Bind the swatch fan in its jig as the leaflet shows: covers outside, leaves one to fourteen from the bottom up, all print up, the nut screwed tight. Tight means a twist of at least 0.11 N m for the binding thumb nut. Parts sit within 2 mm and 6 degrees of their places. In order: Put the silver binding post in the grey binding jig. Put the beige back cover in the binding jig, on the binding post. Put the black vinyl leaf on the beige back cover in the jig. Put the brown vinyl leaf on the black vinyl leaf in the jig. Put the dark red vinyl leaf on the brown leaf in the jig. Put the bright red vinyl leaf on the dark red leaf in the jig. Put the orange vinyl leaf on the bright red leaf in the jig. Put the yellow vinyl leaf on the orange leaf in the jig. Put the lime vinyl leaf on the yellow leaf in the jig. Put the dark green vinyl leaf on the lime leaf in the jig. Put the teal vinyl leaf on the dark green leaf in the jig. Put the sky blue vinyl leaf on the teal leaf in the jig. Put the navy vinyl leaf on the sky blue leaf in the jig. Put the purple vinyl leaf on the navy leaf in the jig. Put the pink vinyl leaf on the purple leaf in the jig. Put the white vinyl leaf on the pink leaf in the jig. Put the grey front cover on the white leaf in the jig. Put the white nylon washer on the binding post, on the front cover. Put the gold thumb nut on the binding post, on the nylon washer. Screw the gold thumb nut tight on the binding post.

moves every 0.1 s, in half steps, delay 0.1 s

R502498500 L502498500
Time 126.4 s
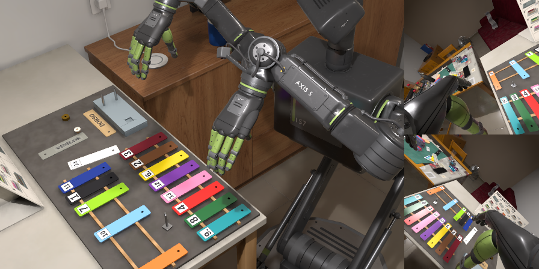C541 R460702554500600499433500426096t515488623i521606624m504606625r487607622l472604602e484693636 L502707472501600500567499574096t515512623i521394624m504394625r487393622l472396602e574686445

R502492500 L502492500
R502478500e500482500 L502480500e498482500
R504462499e498466500 L504464499e500464500
R503452497e500456500 L504452499e500454502
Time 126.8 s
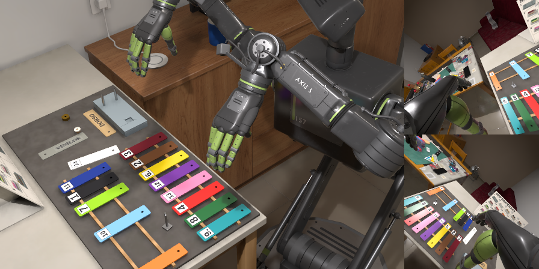C541 R460698554500600499433500426096t515488623i521606624m504606625r487607622l472604602e485689636 L502702472501600500567499575096t515512623i521394624m504394625r487393622l472396602e574682445

R501452498e502454500 L501452498e499456504
R502454500e502458500 L502454500e497458503
R502466500e494470501 L502466500e498464499
R502482500e492486502 L502484500e499478496
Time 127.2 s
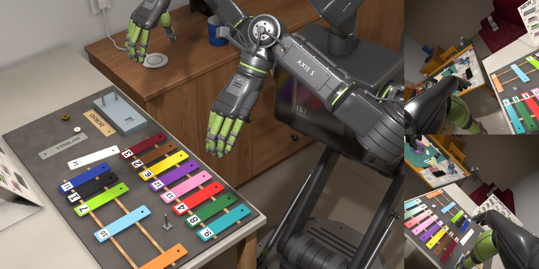C541 R460689554500600499433500426096t515488623i521606624m504606625r487607622l472604602e485680636 L502693472501600500567499574096t515512623i521394624m504394625r487393622l472396602e573673445

hold
hold
hold
hold
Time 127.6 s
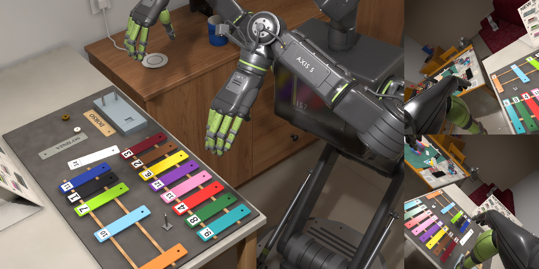C541 R459689553500600499433500426096t515488623i521606624m504606625r487607622l472604602e484679636 L501693472501600500567499574096t515512623i521394624m504394625r487393622l472396602e574672445

hold
Ri499500500m500495500r500499500
Ri497500500m500471496r500482501l500495503
Ri495500500m501446477r501452490l503467506
Ri495500500m502447460r502437461l507440489
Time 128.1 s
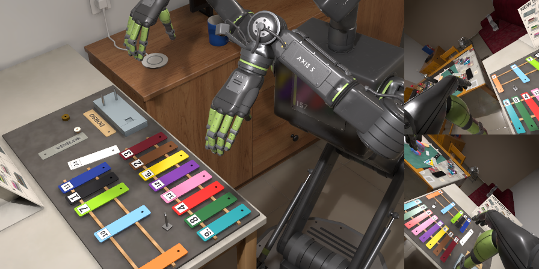C541 R459688553500600499433500426094t515488623i519606624m504588624r487596623l472601604e484679636 L502693472501600500567499575096t515512623i521394624m504394625r487393622l472396602e574672445

Rm502468455r502455449l507442460
Rm501489470r502481459l502469454
Rr501497482l501494468
Rm500499496r500499496l501501491
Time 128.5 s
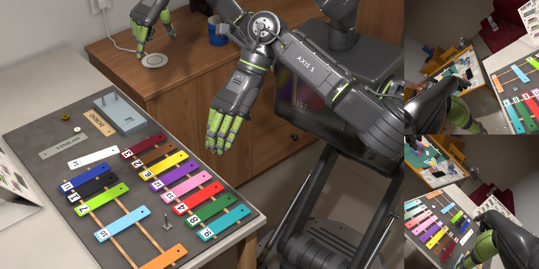C541 R459688554500600499433500426072t515488623i515605624m506545578r490541574l478538572e484679636 L502693472501600500567499574096t515512623i521394624m504394625r487393622l472396602e574672445

Rr500500495l501500496
hold
R502500500r500500498
R498502500500498498500r500500499
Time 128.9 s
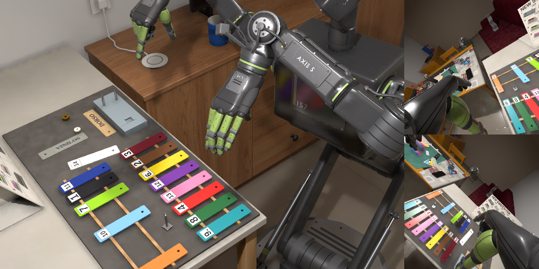C541 R459688554500600499433500426072t515488623i515605624m506544574r490540567l479539560e484679636 L502693472501600500567499574096t515512623i521394624m504394625r487393622l472396602e574672445

R492506502497494495500e493518504
R486512503494492493500e489528505
R482516502494490491500e484534504
R478522501493486489500e482538501
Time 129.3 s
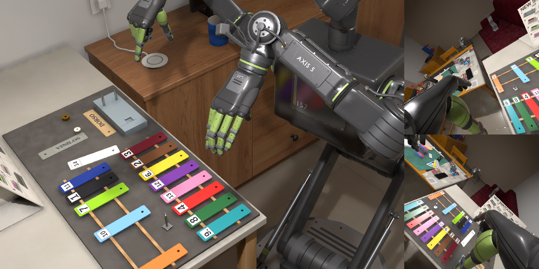C541 R457690554503600497436500423072t515488623i515605624m506544574r490540566l479539560e483683637 L502693472501600500567499575096t515512623i521394624m504394625r487393622l472396602e574672445

R475528498493482487500e479542499
R473534492491480488500e474548494
R474540486488476486500e468558489
R474544478488472486500e465560482
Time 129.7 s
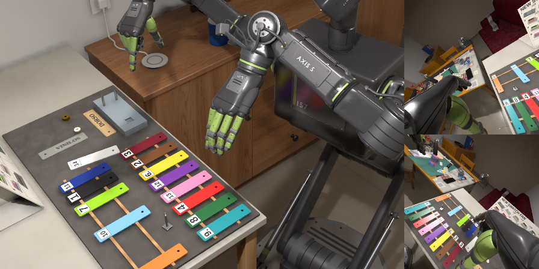C541 R451698553515598491448500415072t515488623i515605624m506544574r490540566l479539560e476695636 L502693472501600500567499574096t515512623i521394624m504394625r487393622l472396602e574672445

R476550469487470489500e461560475
R479554458487466491500e461558467
R484554444487464491500e458554457
R490558435488462493500e458548449 Le499498502
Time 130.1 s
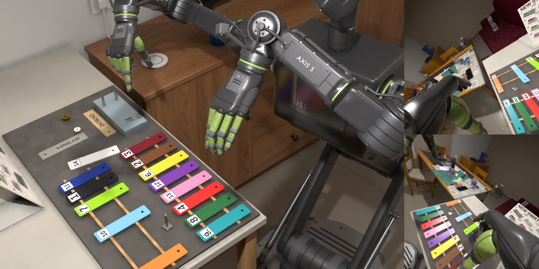C541 R446709545526596486470495405072t515488623i515605624m506544574r490540566l479539560e467708628 L501693472501600500567499574096t515512623i521394624m504394625r487393622l472396602e574672445

R496556425487458497500e457538443
R504552417487456499500e459532434
R513552412488458501500e462524429
R521548410489458505500e464516424
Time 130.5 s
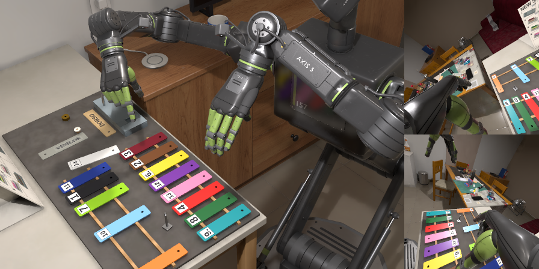C541 R445721528533593487501486401072t515488623i515605624m506544574r490540566l479539560e458715614 L501693472501600500567499575096t515512623i521394624m504394625r487393622l472396602e574672445

R527546409492458508500e467508418
R531542410493458512500e474500420
R534538415493460514500e478490421
R536534421496462516500e483484424
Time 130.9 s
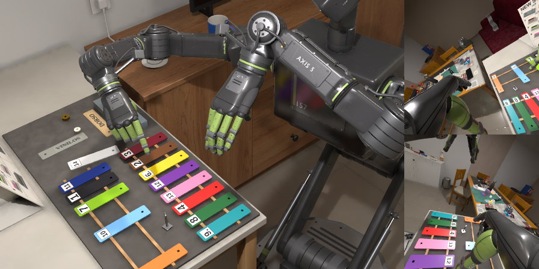C541 R449731511531595491530481406072t515488623i515605624m506544574r490540566l479539560e453716600 L501693472501600500567499574096t515512623i521394624m504394625r487393622l472396602e574672445

R533530428496464517500e485474423
R529524437499466519500e491468430
R526522446499470521500e496472435
R521518453499472519500e500470442 Le500492498
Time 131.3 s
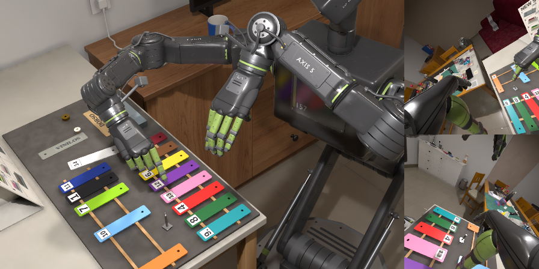C541 R456738493519598497559486421072t515488623i515605624m506544574r490540566l479539560e449709580 L502693472501600500567499575096t515512623i521394624m504394625r487393622l472396602e574671445

R517518461501476518500e502474452
R513514468500480516500e503474456 Le496508501
R510508475500482515500e505476464
R508506482501486512500e506482474
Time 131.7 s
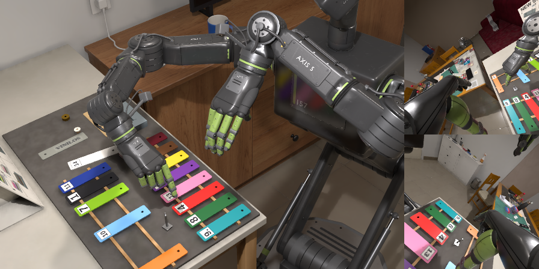C541 R458742486508600499572494431072t515488623i515605624m506544574r490540566l479539560e450705572 L501693472500600500567500575096t515512623i521394624m504394625r487393622l472396602e574671445

R505500486501490510500e505482478
R504500491500494508500e503490489
Re502494491
hold
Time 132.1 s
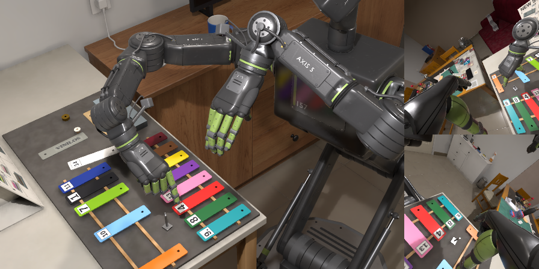C541 R458744482500600500578500437072t515488623i515605624m506544574r490540566l479539560e451701567 L502693472501600500567499575096t515512623i521394624m504394625r487393622l472396602e573672445

hold
hold
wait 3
R504498501
R506496500
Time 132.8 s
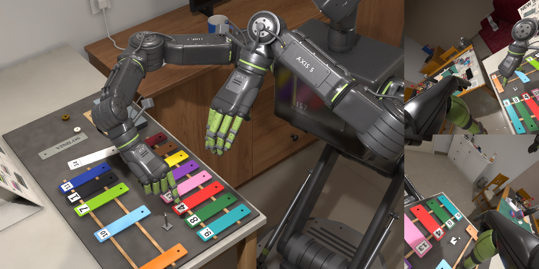C541 R458744482500600500578500438072t515488623i515605624m506544574r490540566l479539560e451701567 L501693472501600500567499574096t515512623i521394624m504394625r487393622l472396602e573672445

hold
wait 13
R502498501
hold
hold
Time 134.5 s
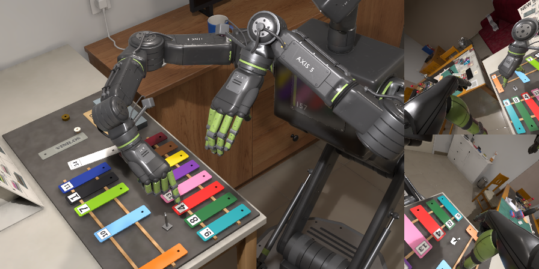C541 R459743482500600500578500437072t515488623i515605624m506544574r490540566l479539560e451701567 L501693472501600500567499575096t515512623i521394624m504394625r487393622l472396602e573672445

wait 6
R506506499t500511501i500484500 L526498489e531486490
R507518496i500483498 L551498481e565474481
R513536493t500513501i500485495 L572496482e580468484
R515550492t500510497i501486483 L582498490e586470489
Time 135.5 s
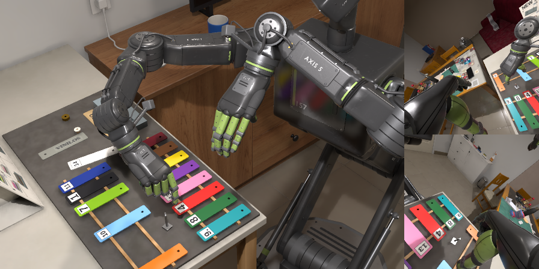C541 R459747482500600500578500437054t515498624i515589623m506544574r490540566l479539560e451702567 L508693469500600500567500575096t515512623i521394624m504394625r487393622l472396602e585667442

R515556492t500511491i501488486 L585498495e589470494
R513554493t501513483i501490490 L581498496e583484494
R511542493t501510485i501492497 L571496488e567502489
R507528496t501511490i501495499 L557498481
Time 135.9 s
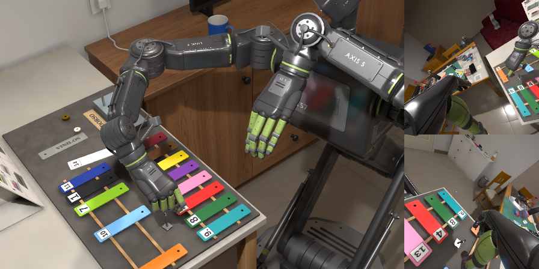C541 R462759480500600500578500437031t516513613i516575608m506544574r490540566l479539560e451707565 L526693468500600500567500574096t515512623i521394624m504394625r487393622l472396602e603664440

Rt499502499 L532498486
Rt500508498i501492497m500500498r500501498l500500498 L511498495
Rt500504499i500499500m501500500r500501500l500501500
R500498502m500500501l500500501
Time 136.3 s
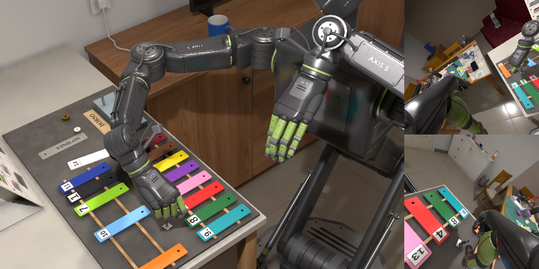C541 R462761479500600500578500437020t516521607i517568606m506544573r490540565l479539559e451708565 L531693465500600501567499574096t515512623i521394624m504394625r487393622l472396602e607665439

Rt501501500m500500501r500500501l500500501
hold
L504498501
L504496501
hold
